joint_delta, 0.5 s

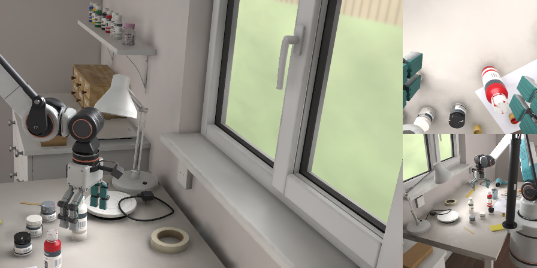R joints -17 21 136 0 90 17, 526 154 160, 0 0 -100, 0 -100 0, 120. Torso joints 43. Camera 1172 -829 809, -32 89 -33, 93 37 9

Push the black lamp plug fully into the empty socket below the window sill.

R477495503506467497483
